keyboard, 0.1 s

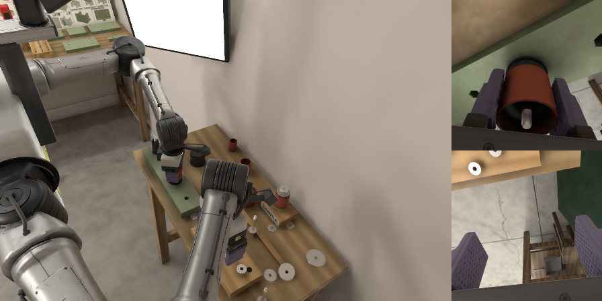R 23 593 378, 0 100 0, 53 0 -85, 94. L -122 772 728, 0 100 0, -11 0 -99, 47. Base. Camera 842, 4 67 74, 100 -6 0

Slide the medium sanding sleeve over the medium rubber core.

L> x1
